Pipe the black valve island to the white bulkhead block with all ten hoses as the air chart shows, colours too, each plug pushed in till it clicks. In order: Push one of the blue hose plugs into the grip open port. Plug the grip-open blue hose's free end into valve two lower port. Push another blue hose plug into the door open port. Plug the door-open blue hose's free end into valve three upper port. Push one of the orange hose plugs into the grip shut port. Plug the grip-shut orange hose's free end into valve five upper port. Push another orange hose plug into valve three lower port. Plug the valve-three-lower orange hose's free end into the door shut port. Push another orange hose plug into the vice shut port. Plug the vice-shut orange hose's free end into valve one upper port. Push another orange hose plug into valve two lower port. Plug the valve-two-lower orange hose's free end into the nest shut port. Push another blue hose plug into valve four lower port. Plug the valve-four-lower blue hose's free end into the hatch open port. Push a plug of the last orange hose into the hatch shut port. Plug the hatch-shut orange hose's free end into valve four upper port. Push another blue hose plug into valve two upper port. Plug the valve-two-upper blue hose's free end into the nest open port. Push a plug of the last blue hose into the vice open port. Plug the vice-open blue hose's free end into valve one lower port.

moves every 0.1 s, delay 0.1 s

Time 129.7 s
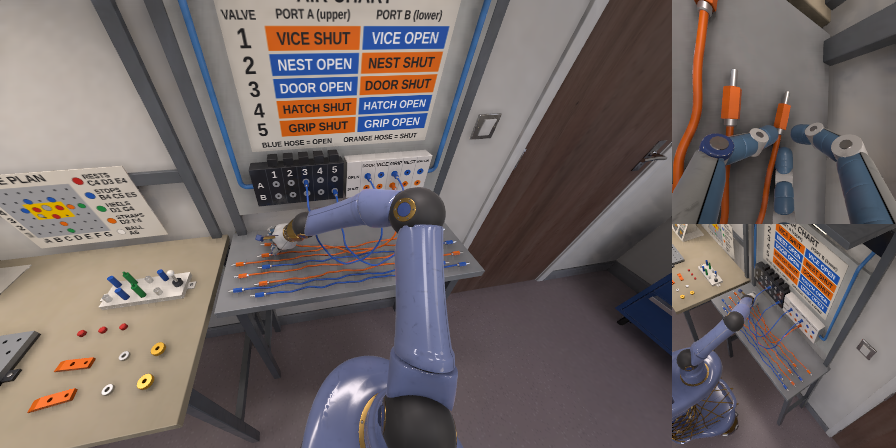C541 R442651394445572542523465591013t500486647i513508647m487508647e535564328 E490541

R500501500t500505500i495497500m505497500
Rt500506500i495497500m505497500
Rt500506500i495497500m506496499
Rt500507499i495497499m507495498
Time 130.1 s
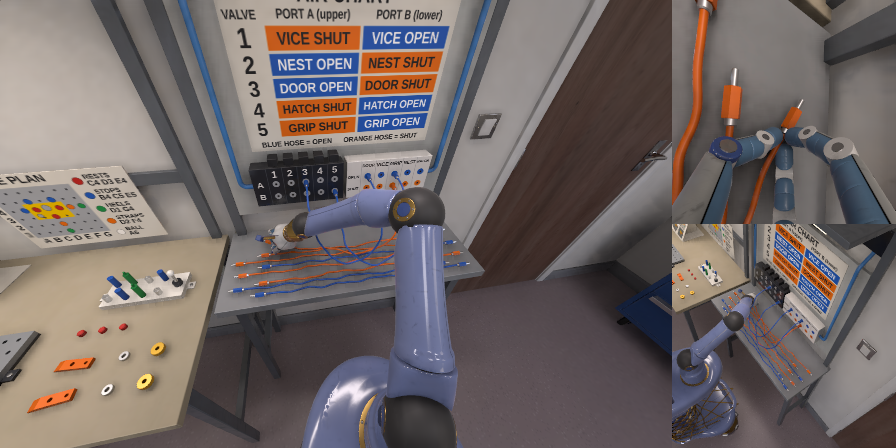C541 R442651394445572542523465591004t500491648i507504647m490507648e534564328 E490541

Rt500508498i494497499m503497498
Rt500507496i494496496m508494495
Rt500510495i491494494m512491493
Ri491494494
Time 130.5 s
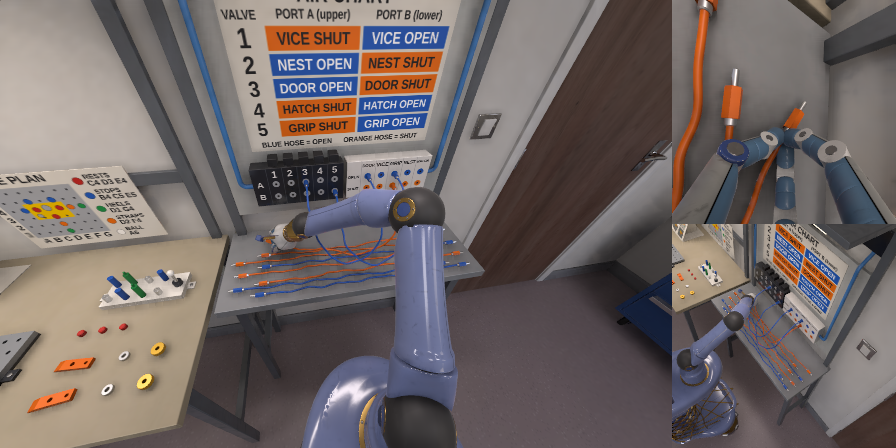C541 R442651394445572542523465591001t500492648i505504647m491507648e534564328 E490541

R500497500e507504503
R501493500
R502487500e514504502
R502483498t500510495i492494495m512491493
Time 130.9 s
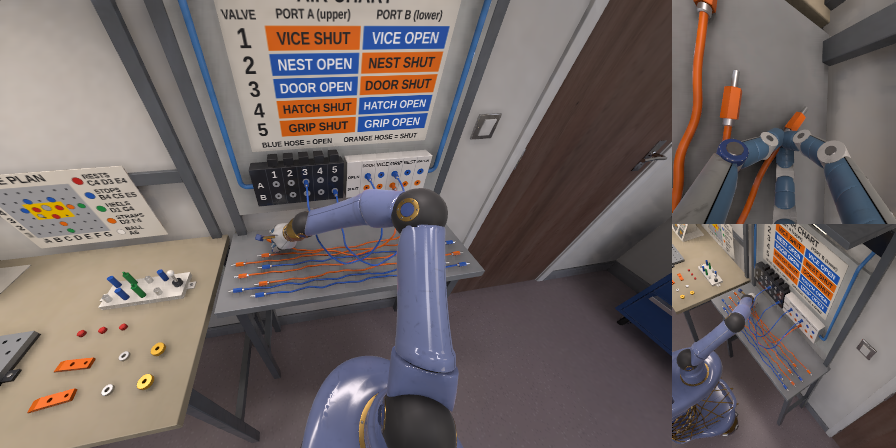C541 R442650394445572542523465591000t500493648i503503646m491506648e538565329 E490541

R502487498t500511494i491494494m514491492
R501494499t500512493i490493493m515490491
Rt500513493i489492492m516490490
Rt500514493i488492492m516489490
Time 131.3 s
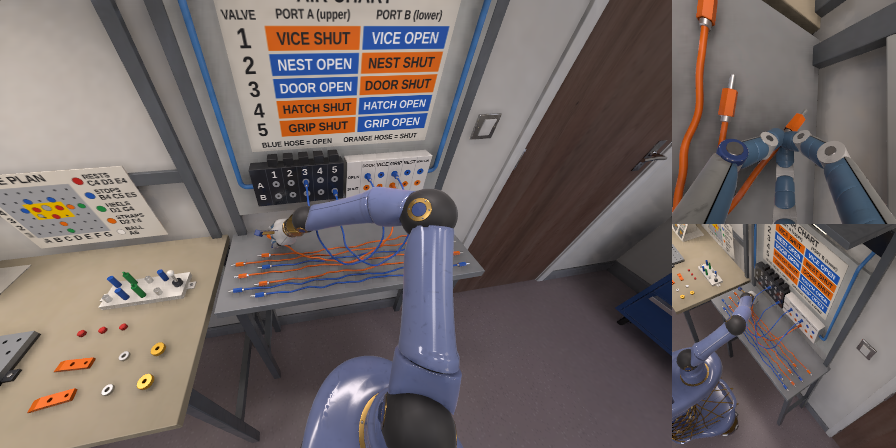C541 R443645393445572542523465591000t500493648i503503646m492506648e540565329 E490541

Rt500515492i487491491m518489489
Ri504501501
hold
Rm518489488
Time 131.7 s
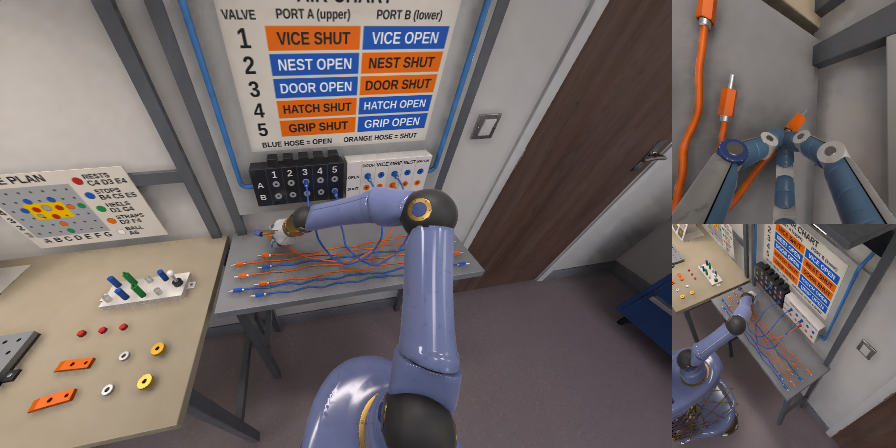C541 R443645393445572542523465591000t500493648i504504646m492506648e540565329 E490541

hold
hold
hold
hold
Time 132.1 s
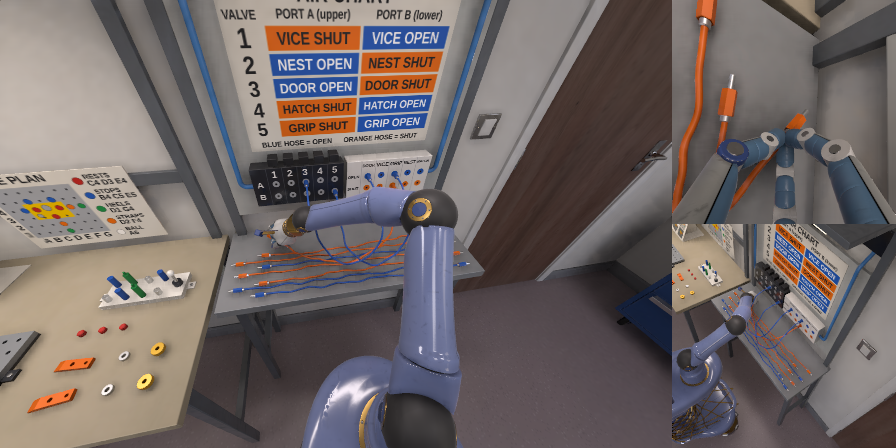C541 R443645393445572542523465591001t500493648i506505647m492506648e540565329 E490541

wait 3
R503491495500503500500
R506480489501506501500e499479481
R508469483501509501500e501472472
R510463481501511500500e500469466
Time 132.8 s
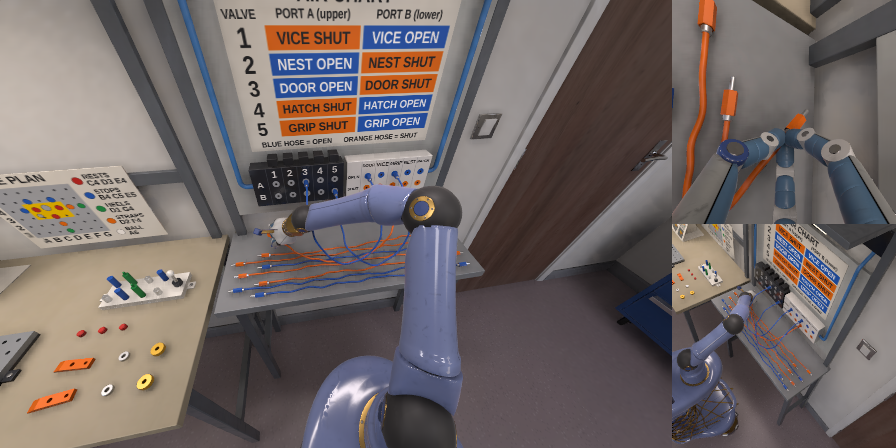C541 R445640391447571546529464589001t500493648i506505647m492506648e540557322 E490541

R511457479501511500500e500467459
R513454479501511501500
R515453479501511501500
R517453480501512500500
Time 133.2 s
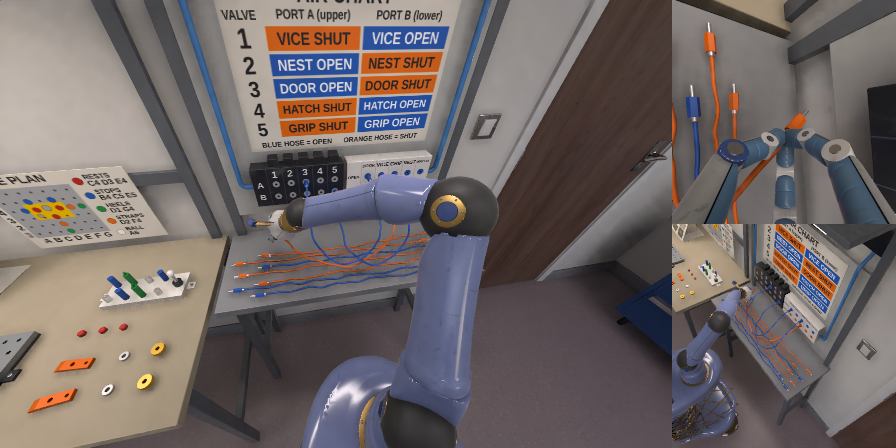C541 R450622383454570555543463582001t500493648i506505647m492506648e541544303 E490541

R519453483501512500500
R522455485500511500500
R526457488500511500500
R530459491501512500500
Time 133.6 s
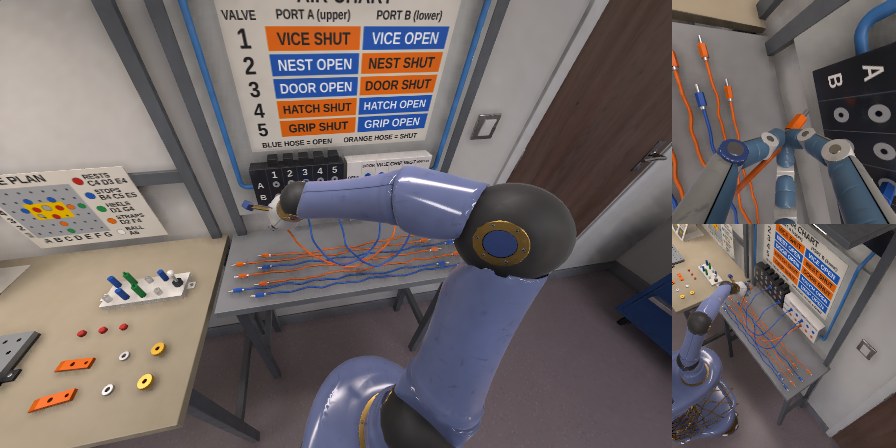C541 R459602376463568563556463574001t500493648i507505647m492506648e543538285 E490541

R535463497501512501500
R541467503501511501500e530505492
R545475510501511501500e529507496
R547484516501510500500e523507496
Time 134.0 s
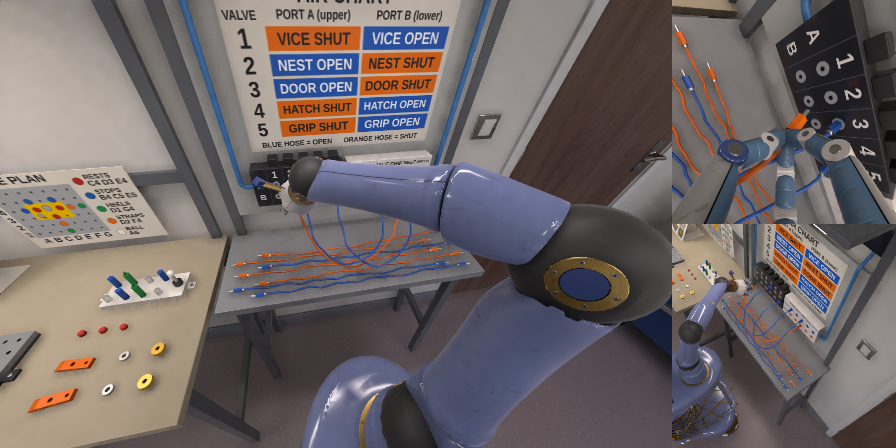C541 R475587376473567569568462563001t500494648i507505647m492507648e555539280 E490541

R547494522501509500500e516505497
R545502527501508500500e511504500
R536507527501506500500
R526509525500505500500
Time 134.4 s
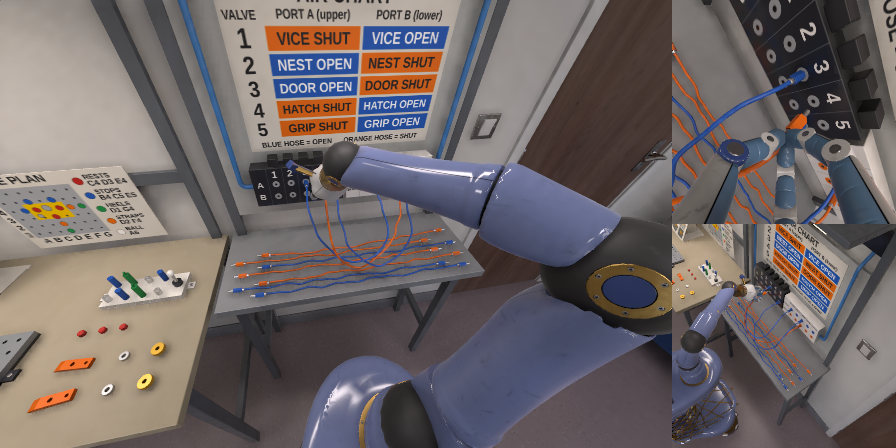C541 R494586385481566573575462554001t500494648i507506647m492507648e560541280 E490541

R516507520500504500500
R508505515
R503503508501501500500
R501501503
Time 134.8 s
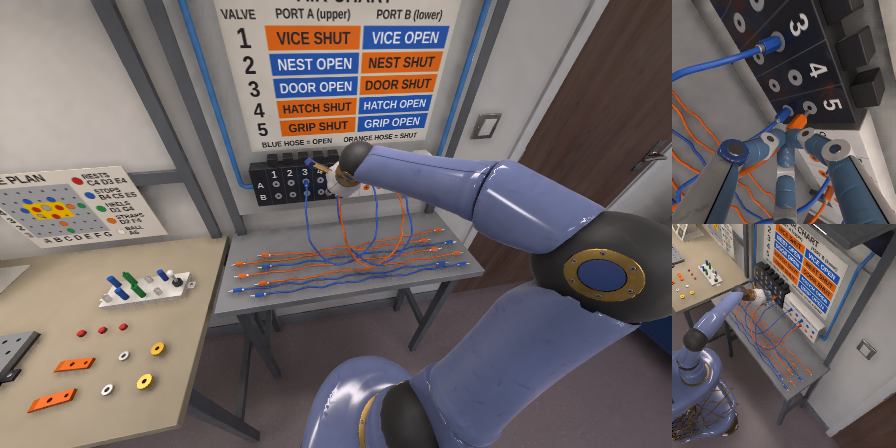C541 R500589393484566573578462551001t500494648i507506647m492507648e558540282 E490541

hold
hold
hold
hold
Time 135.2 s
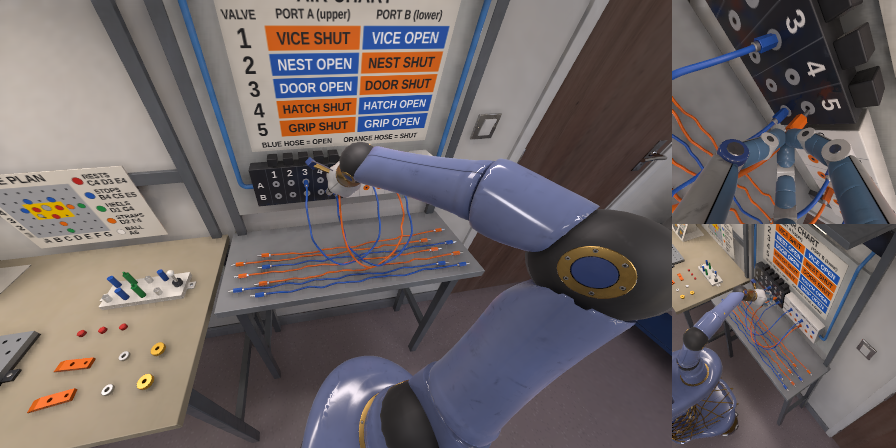C541 R500589393484566574578462550001t500494648i507506647m492507648e557540282 E490541

hold
R499502503499501500500
R498504506
R498504506
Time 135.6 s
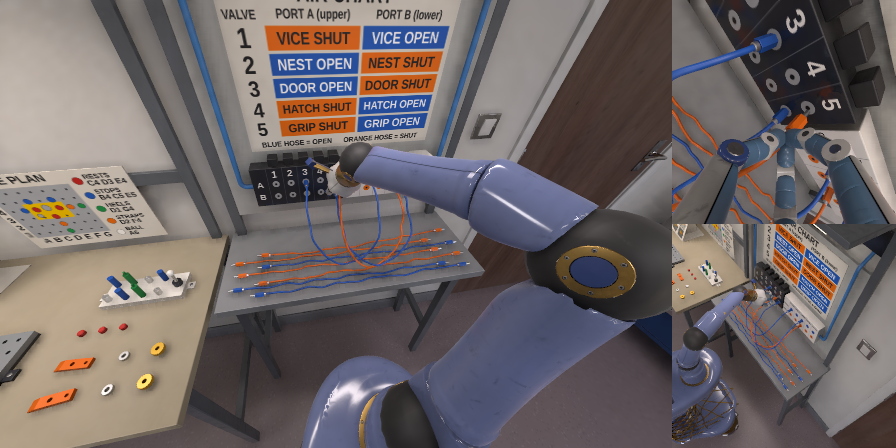C541 R500590395485566573578462550001t500494648i507506647m492507648e556540283 E490541

R500503504499500500500
R502502503
R502502503
R501501503
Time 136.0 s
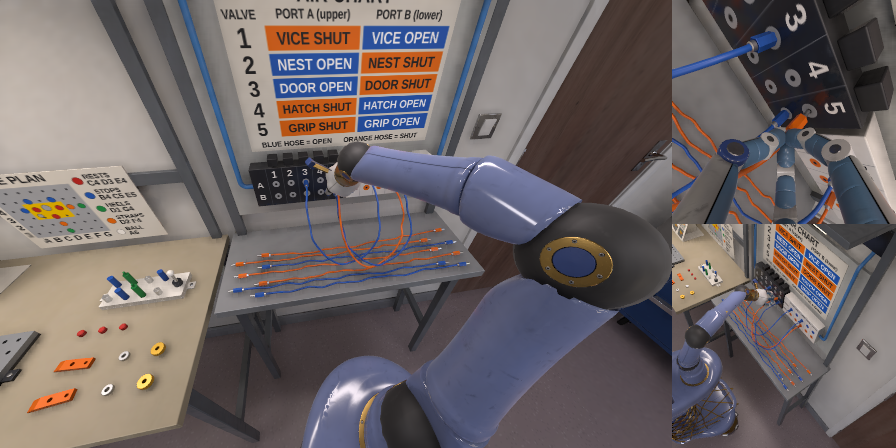C541 R500591396485567573578463550001t500494648i507506647m492507648e556540284 E490541

R500501503
R500501503
R500500503
hold
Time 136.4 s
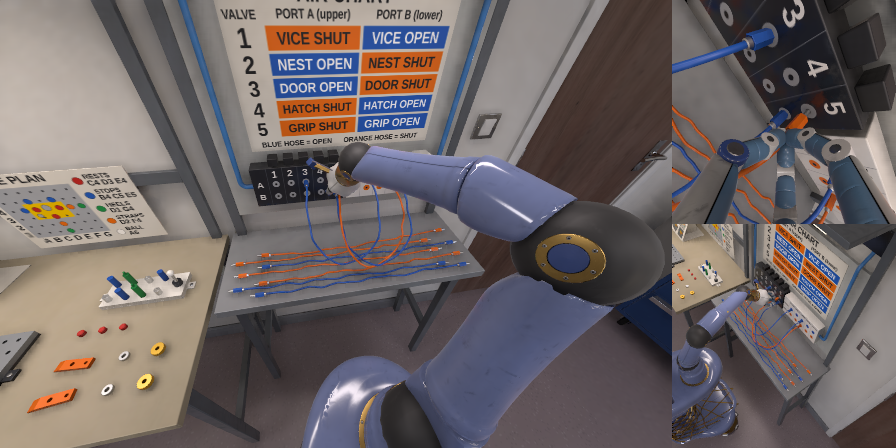C541 R500592397485567573578463550001t500494648i507506647m492507648e555541285 E490541

R499500503
hold
hold
hold
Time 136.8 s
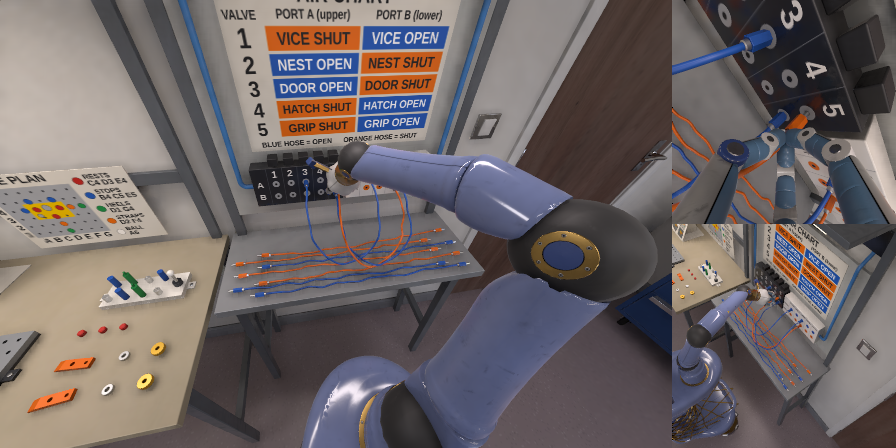C541 R500592398485567573578463550001t500494648i507506647m492507648e555541286 E490541

R499499505e501502506
R498499509e500503510
R497500512e499503512
R498500512
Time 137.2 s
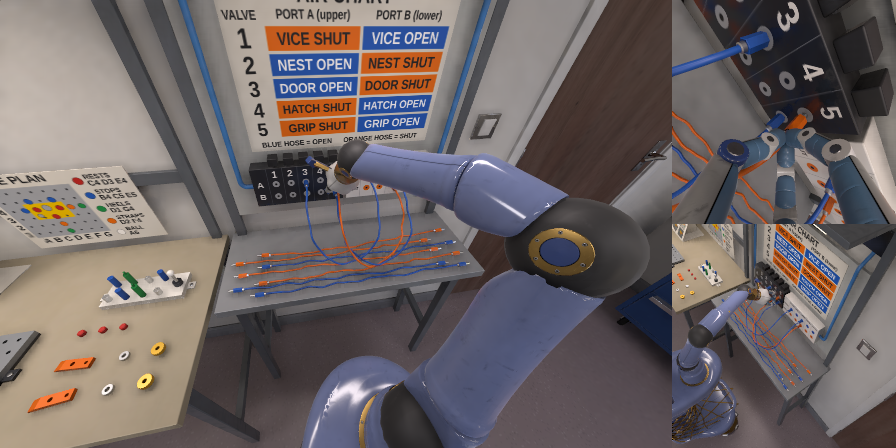C541 R499592400485567572578463550001t500494648i507506647m492507648e555542289 E490541

R498500514
R498501515i500498499
R498500513
Ri503498500
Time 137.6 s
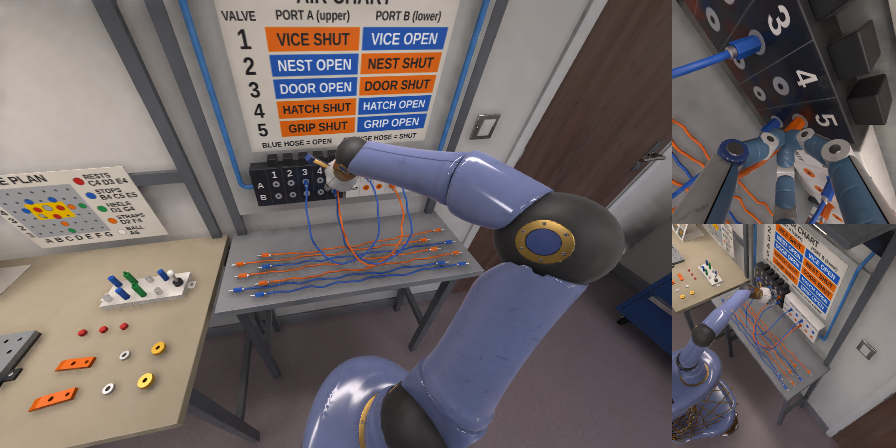C541 R498592403485568572578463551000t500493648i505504646m492506648e554542293 E490541

R499501506i506498502
R500502501i508499503
R501502497i505499502
R501501496i503499501
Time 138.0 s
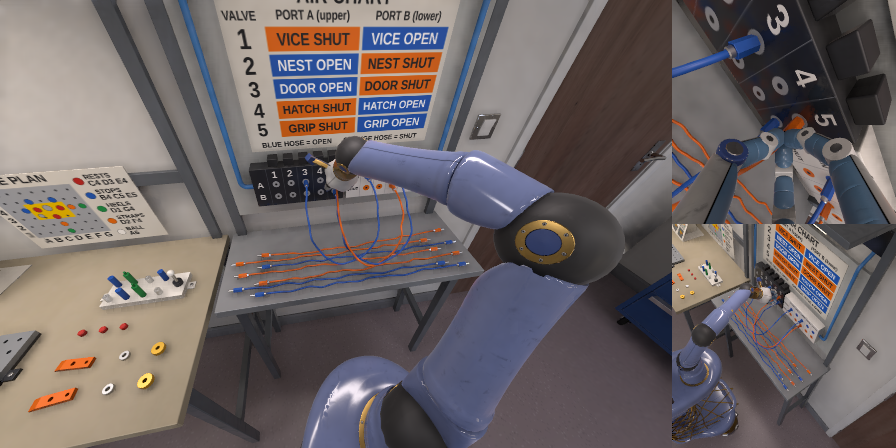C541 R499592401485567572578463550001t500493648i508504647m491505648e555542290 E490541

R500501497i499500500
Ri497500499
hold
hold
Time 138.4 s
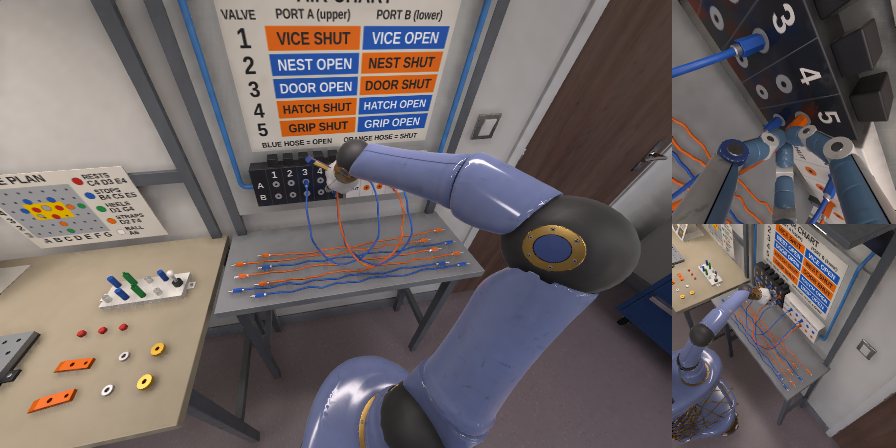C541 R499592400485567573578463550001t500494648i509505647m491506648e555541288 E490541

R500500501t500494498i501501499m499500498
Rt500487498i506504499m493503498
R500499500t500485498i507504500m492504498
R500497498t500489499m492503498
R501495495t500498500m497501500
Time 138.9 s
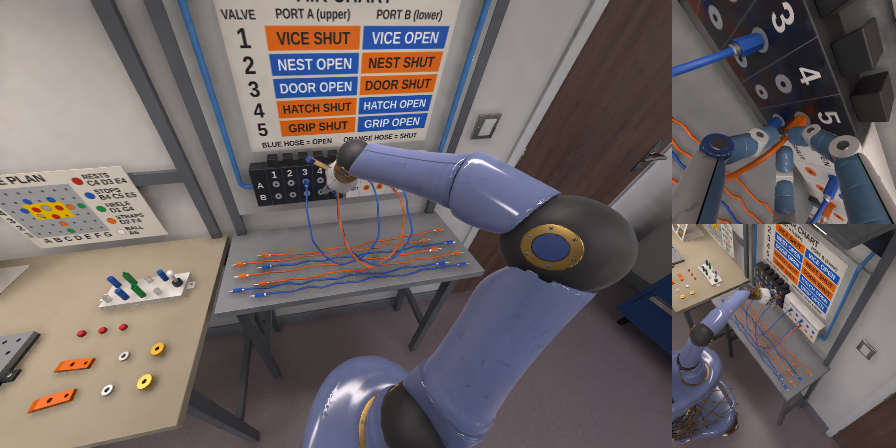C541 R499592400485567573578463550019t500481646i514508647m485508646e555541288 E490541

R502493491t500503501m500500501
R503487484
R504483480
R504483480
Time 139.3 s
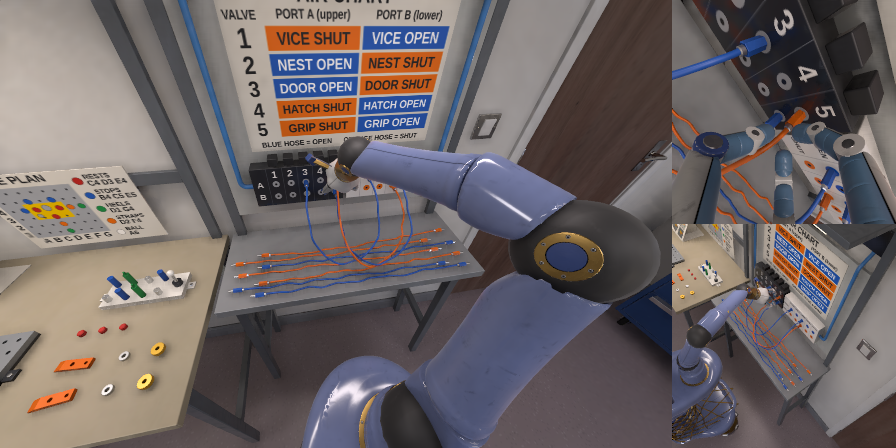C541 R500587395485567573578463550020t500482646i515509647m484509646e557540282 E490541

R503486485
R502492492
hold
hold
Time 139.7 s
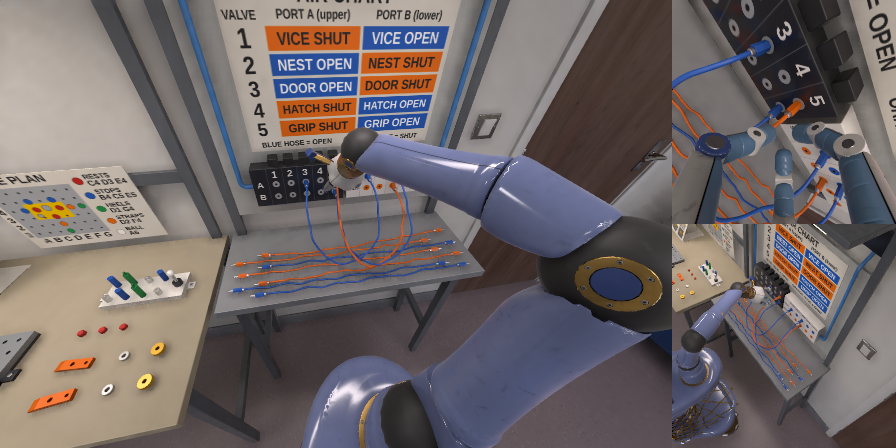C541 R501583390485567573578463550020t500482646i515509647m484509646e559540279 E490541

R500500500
R500500498t500498500i501501499m499501500
R497498490499497500500e510504500
R492497481499493499500t500499500i501501500e517506498
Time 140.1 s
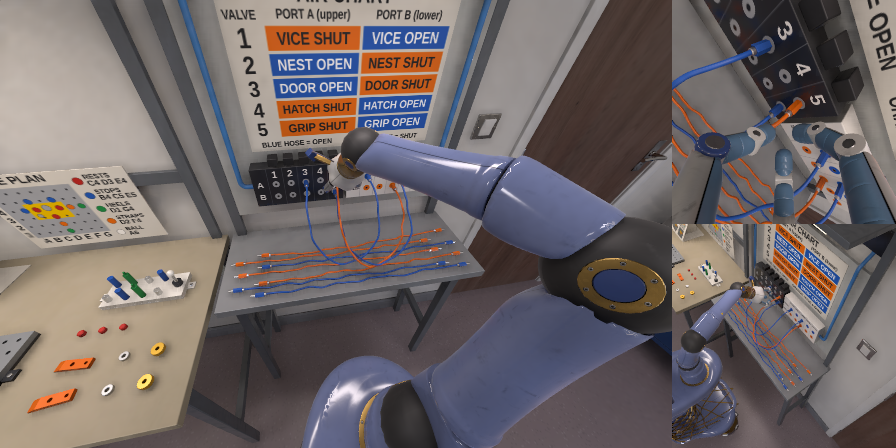C541 R500582387483567572577463553022t500481646i516509646m484509646e561541279 E490541

R483501473499490499500e517506496
R474507469499489499500e512504496
R466515469499488500500e506503499
R462521472499488500500e500501502
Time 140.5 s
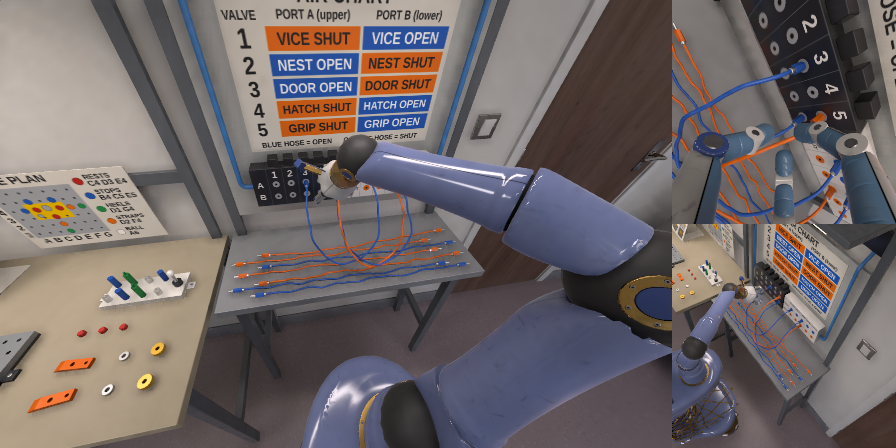C541 R490585376474568569568462563023t500481646i517510647m483510646e565543278 E490541

R460526476499487500500e495499507
R459530480499486499500e490497510
R461534487499486499500e484496513
R462537492498486500500e480496516
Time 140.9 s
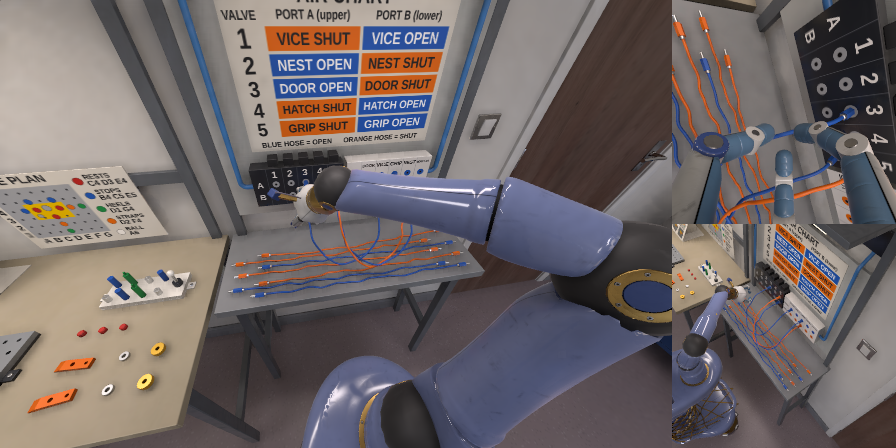C541 R473597368463569562555462574023t500481646i517510647m483510646e561541281 E490541

R464539498498485500500e478498521
R467541503499484500500e478501528
R471543509499484500500e483507538
R475544514499484500500e490515548
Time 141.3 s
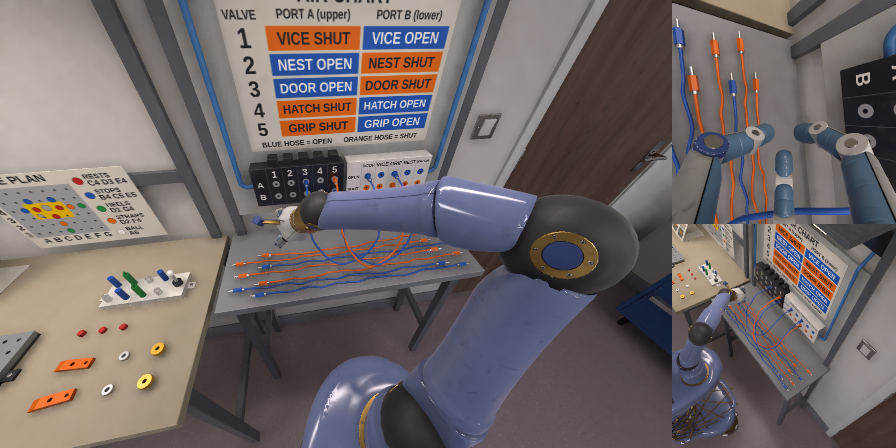C541 R459615368451570551537464585023t500481646i517510647m483510646e551542292 E490541

R479545519499484500500e498526556
R482546521499484499500e504536560
R487543521500485499500e509542557
R491539519500486500500e512544550
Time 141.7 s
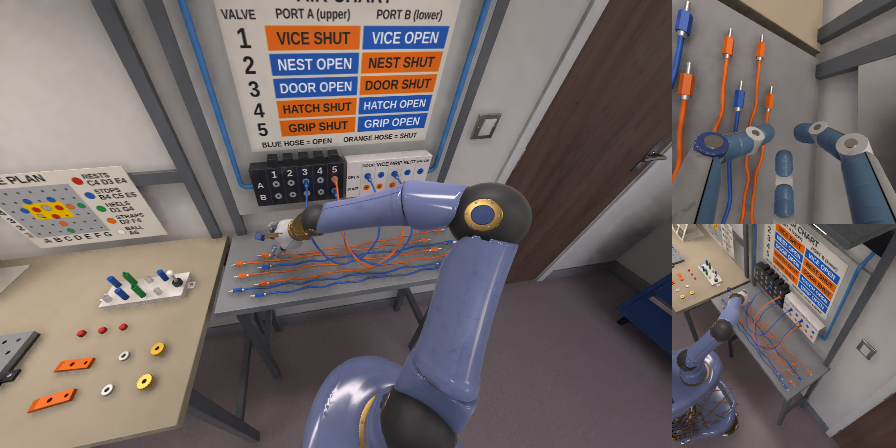C541 R450633376442572538516464592023t500481646i517510647m483510646e552555315 E490541

R494531515500489500500e511540538
R496523510500492500500e508532526
R498512504500496500500e504518513
R500504502e501506505
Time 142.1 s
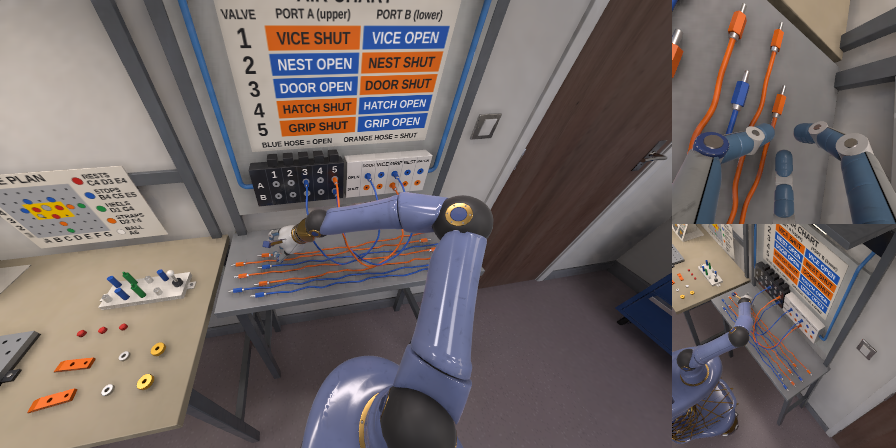C541 R448643380437572530505465594023t500481646i517510647m483510646e555568327 E490541

Re499500501
R500500500
hold
hold
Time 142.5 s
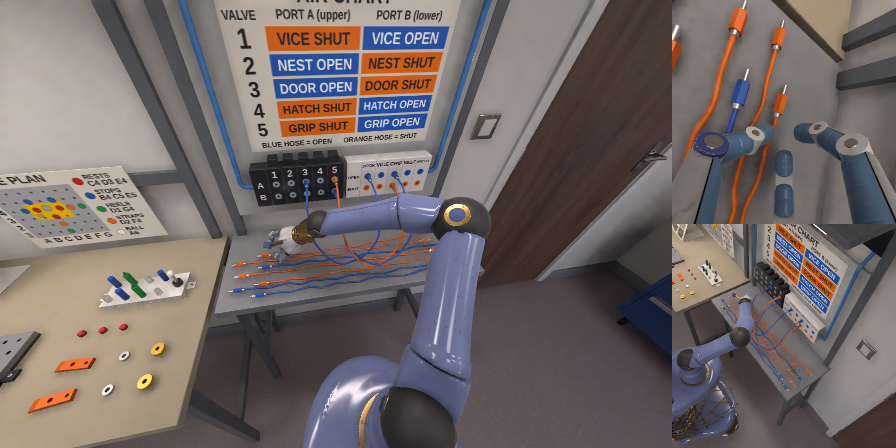C541 R448644380437572530505465593023t500481646i517510647m483510646e555568327 E490541

hold
R495500500500499500500t500502500i497498499m503498499
R489501501t500505498i493495497m507496497
R485503501t500500501i500499500m500500501
R484503501t500498501i502501501m498501501
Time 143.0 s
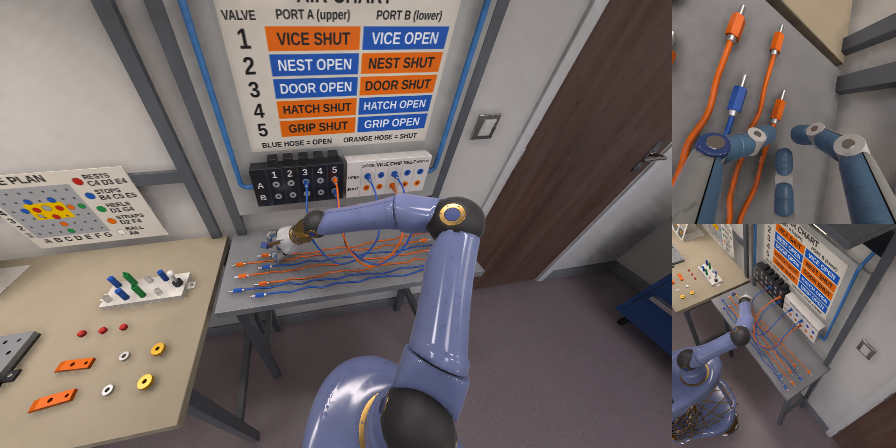C541 R444644380437572530504465594014t500484646i513507645m487507645e552569329 E490541

R485503501500499500500
R485504501t500499500
R488507501
R491509502
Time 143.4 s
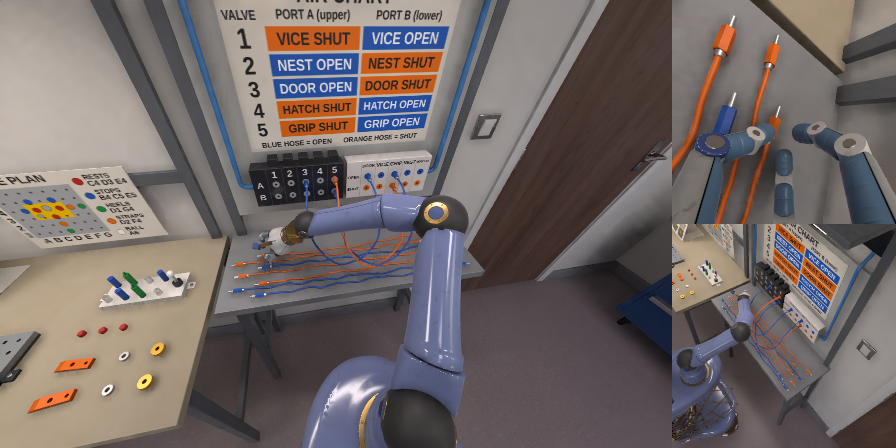C541 R438647380437572529503465594021t500481647i516509647m484509647e546570331 E490541

R496507507
R498504512
R499501513
R499500510
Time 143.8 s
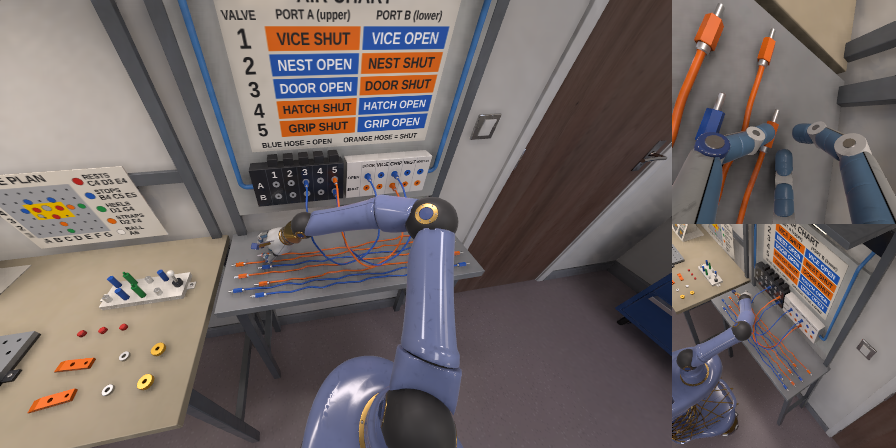C541 R437649384437572529503465594021t500481647i516509647m484509647e545574334 E490541

R500499506
hold
hold
R500500500
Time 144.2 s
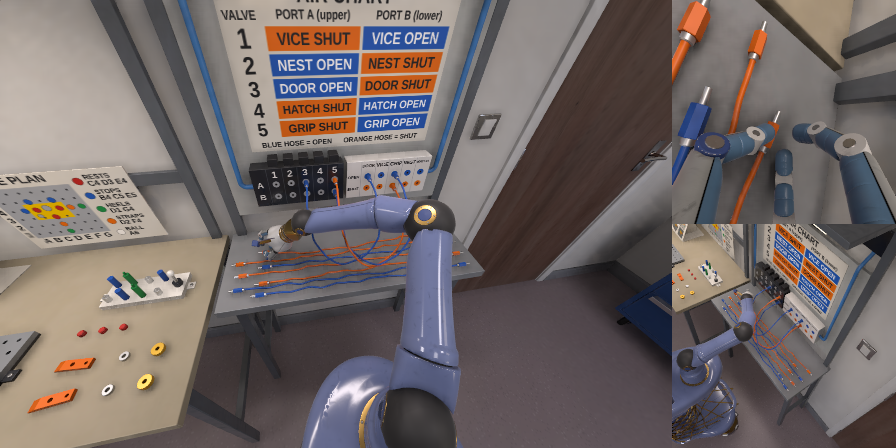C541 R437649386437572529503465594021t500481647i516509647m484509647e545575335 E490541

R501500500
R506499499500503500500
R512499497500506500500
R513502496500507500500
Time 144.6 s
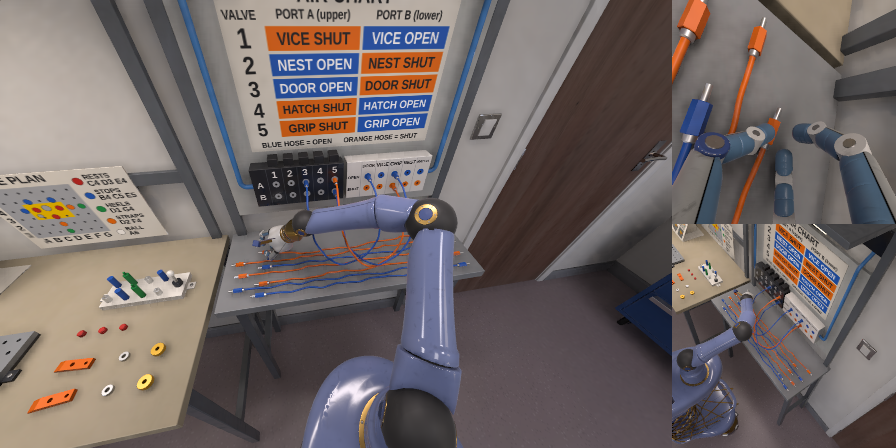C541 R439649385438572532507465593021t500481647i516509647m484509647e545571332 E490541

R511506497500506500500
R506508499
R502507500
R501505500
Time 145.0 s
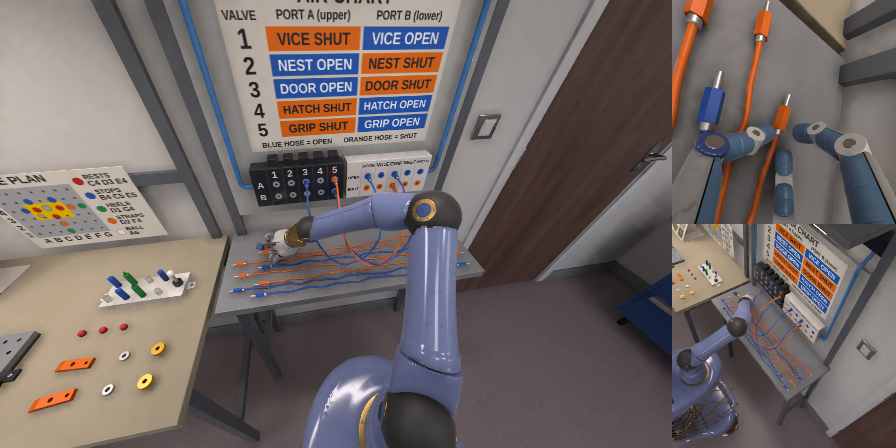C541 R442651385439571535512465593020t500482646i516509647m484509647e542566329 E490541

hold
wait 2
Rt500502501i496498500m504497500
hold
Rt500502501i495497500
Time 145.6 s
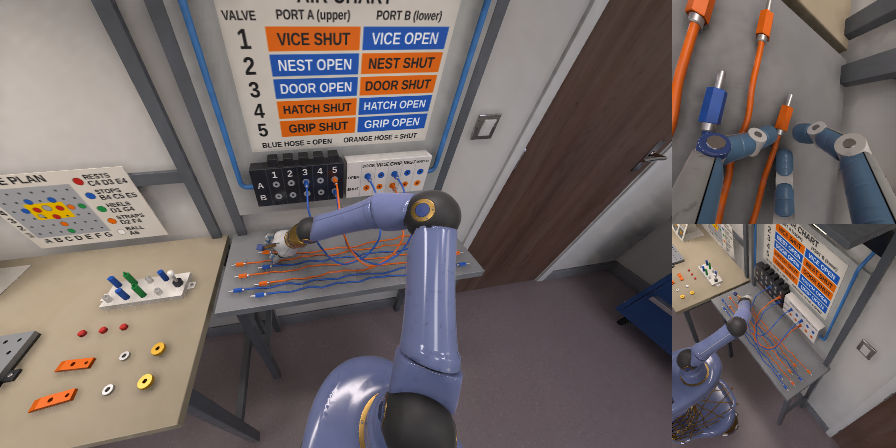C541 R442652385440572535512465593015t500486645i514508647m486509646e542566329 E490541

Rt500503501i495497500m504497500
Rt500503501i495497500m504497500
Rt500503501i495497500m504497500
Rt500504500i495497499m505497499
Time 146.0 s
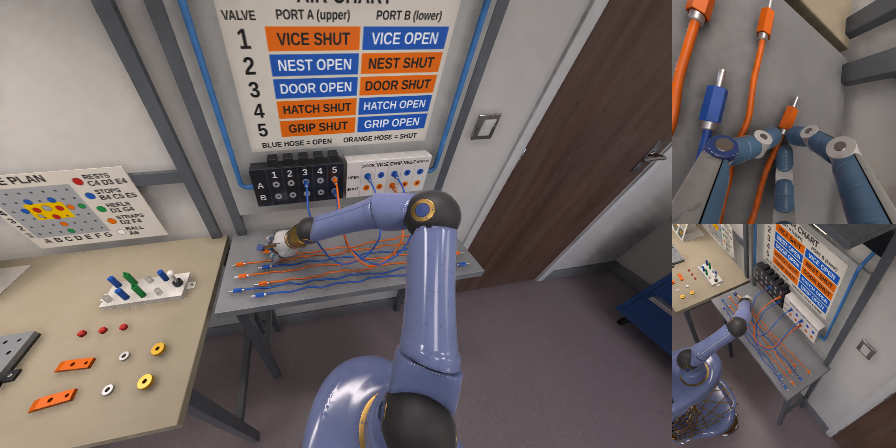C541 R442652385440572535512465593006t500489646i509505647m489507647e542566329 E490541

Rt500505500i499500499m506496499
Rt500506500m502498499
Rt500506497i492495496m508495496
Rt500508495i489493495m511492493
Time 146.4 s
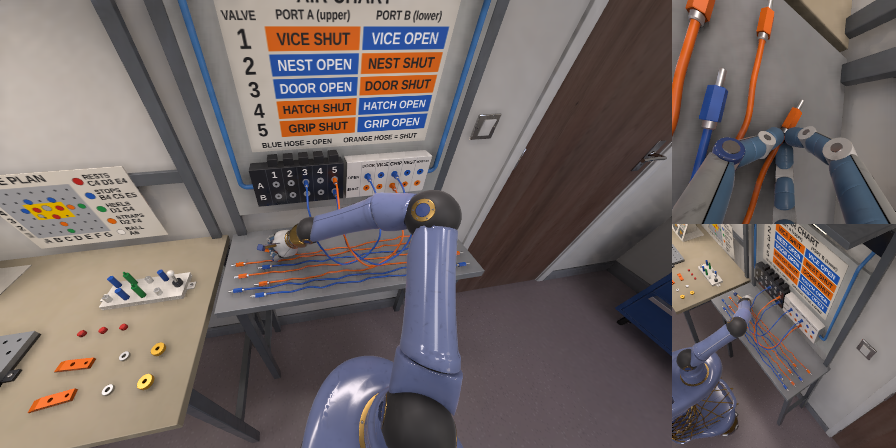C541 R442652385440572535512465593003t500492648i508505647m490507648e542566329 E490541

Rt500508495i489493495m512491493
R499499500t500507496i492495496m510493494
R499496500
R501490500
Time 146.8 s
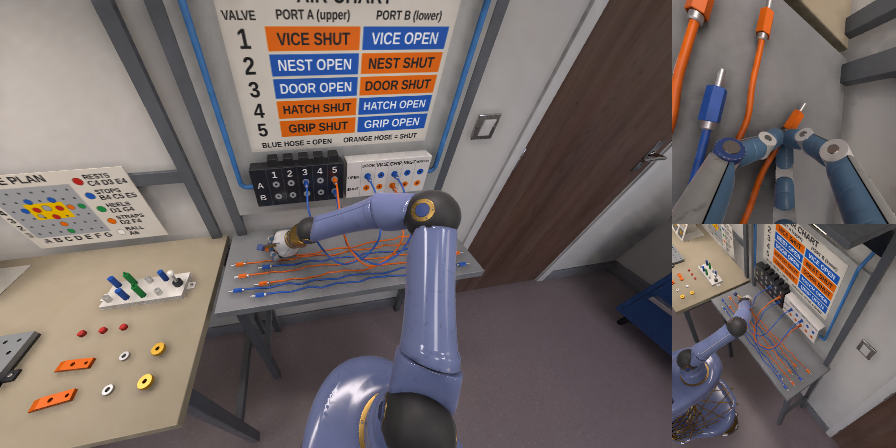C541 R442651385440572535512465593001t500492647i505503647m491506648e542566329 E490541

R503484499m510494495
R503485498
R501492498t500508496i493495496m511493494
Rt500509496i492495495m512492493
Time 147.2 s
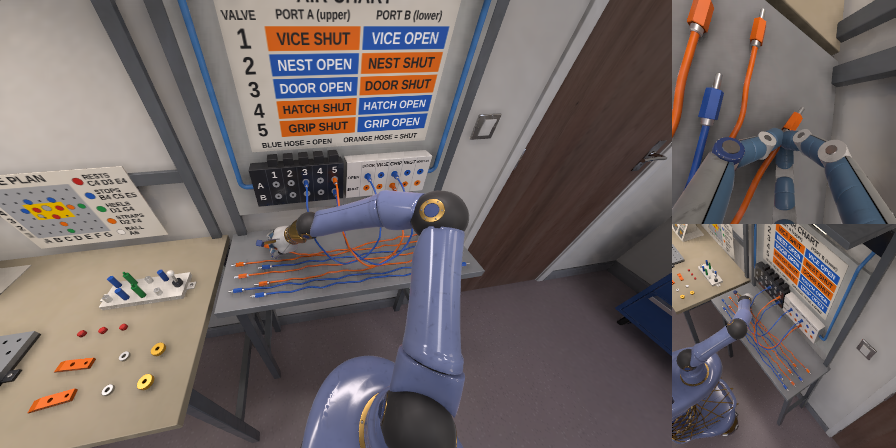C541 R443646384440572535512465593000t500492647i503502646m491506647e546565328 E490541

Rt500510495i491494494m513492492
Rt500511494i490494493m514491491
Rt500512494i496497497m515491491
Ri504502501
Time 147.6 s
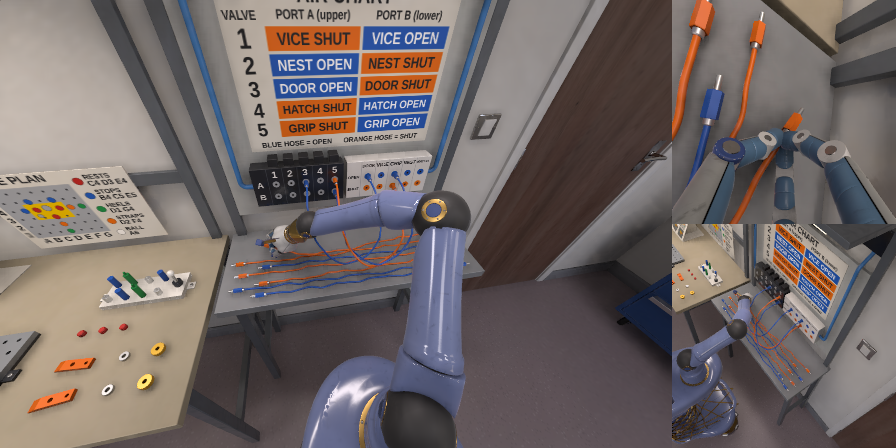C541 R443646384440572535512465593000t500492647i503502646m491506647e546565328 E490541

hold
hold
Rm515490491
hold
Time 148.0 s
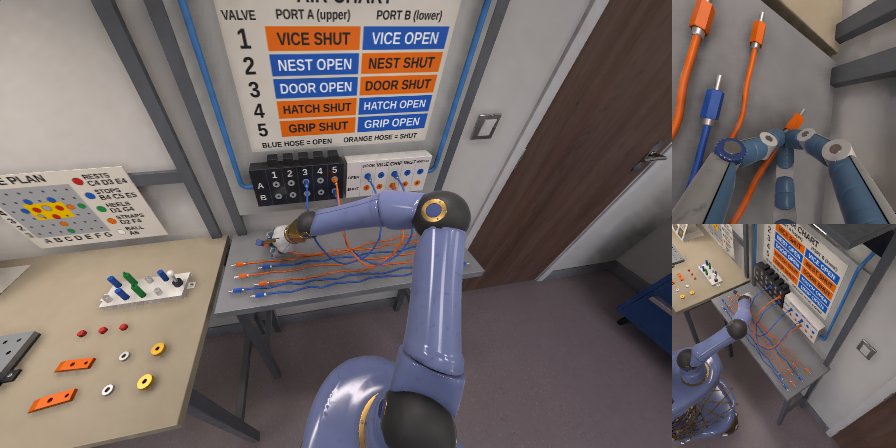C541 R443646384440572535512465593001t500493647i506505647m492506647e546565328 E490541

hold
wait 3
R502494498502503498500
R504488495504505495500
R506481491506507493500e480468470
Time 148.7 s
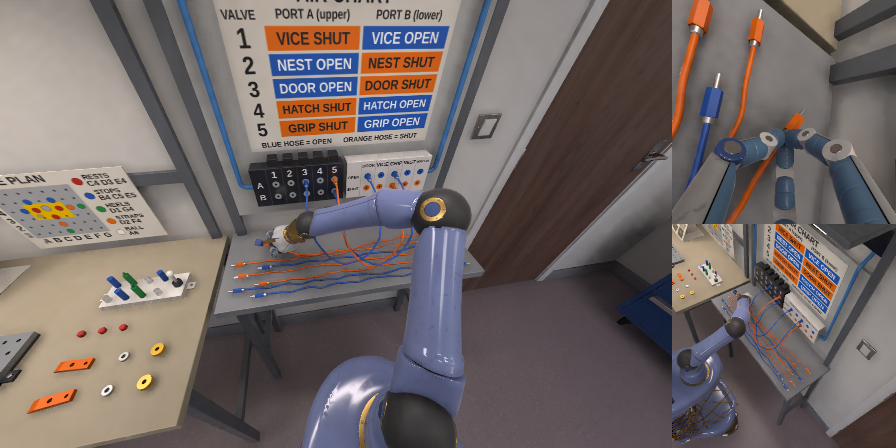C541 R444644384443573539514462591001t500493647i507505647m492506647e542560324 E490541

R509478490507509491500e483470468
R511475490508510490500e487475470
R511474490509511489500e491481475
R510474491510512488500e491485479
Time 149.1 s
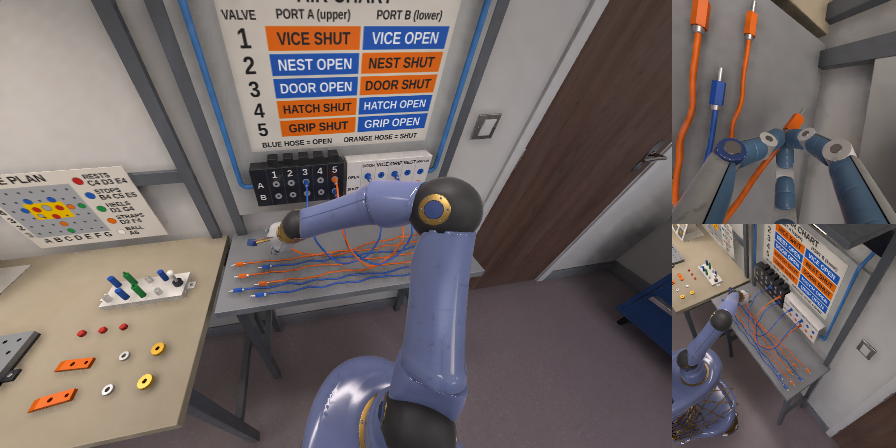C541 R449632380462573556521447582001t500493647i507505647m492506647e537549311 E490541

R510474492510512488500e487486479
R510475492510511489500e487489482
R510476493510511489500e488493487
R510477495509512488500e487495491
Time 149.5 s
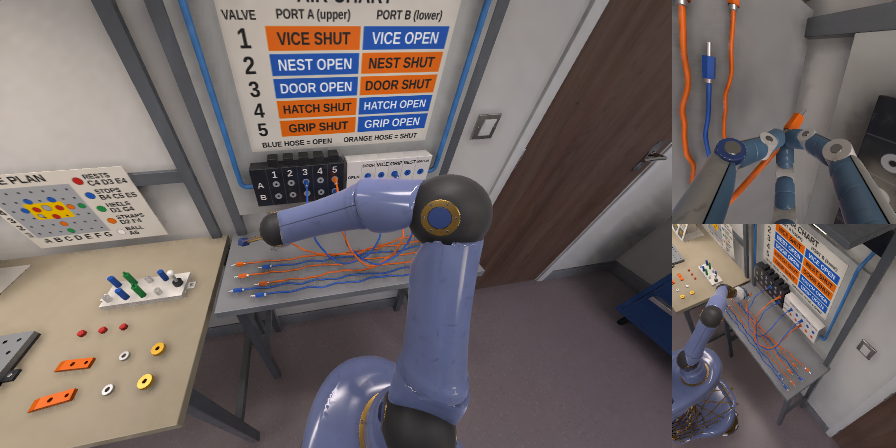C541 R454623377481569570523434572001t500493647i507505647m492506647e532544303 E490541

R510478496509512488500e487498496
R511478497510512488500e489501502
R513479500510512489500e490504507
R514481503510512489500e490506511
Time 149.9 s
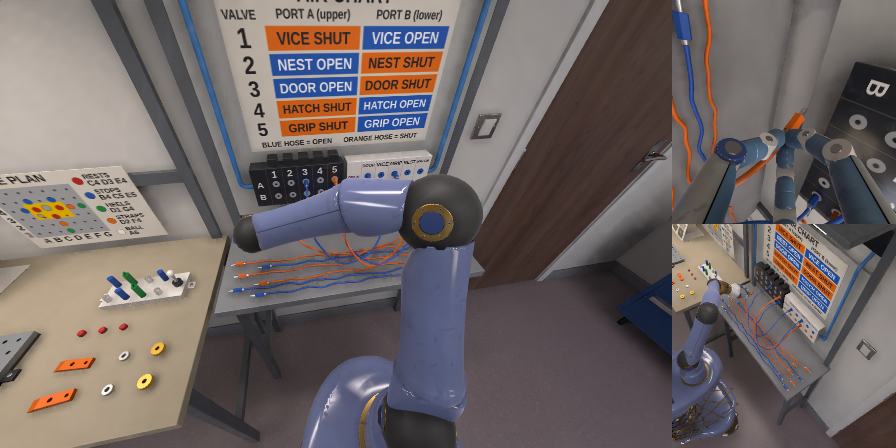C541 R459613377503560580523422558001t500493647i507505647m492506648e528544303 E490541

R515481505510512488500e493512522
R517482509510512488500e498520533
R520484513509511489500e501526539
R520489516508510490500e502526535
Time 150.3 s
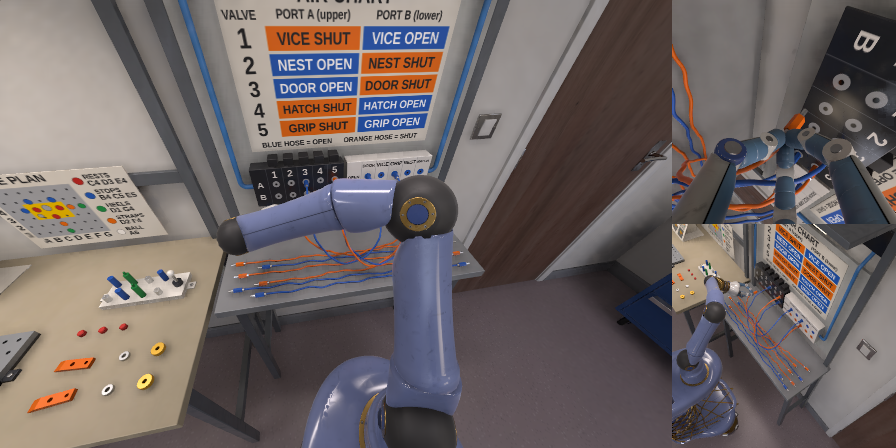C541 R467605380525547585518412543001t500493647i507505647m492506648e527550314 E490541

R518493517507509491500e500524529
R513497515506507493500e499521524
R509500512504505495500e500519520
R507501508e501512513
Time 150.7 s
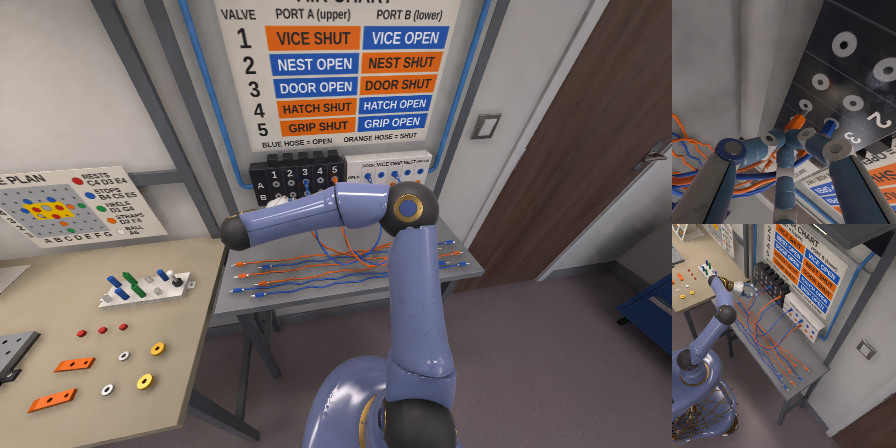C541 R473603386537537585513407535001t500493647i507505647m492506648e528559324 E490541

R505501506
R504500505
R503501504
hold
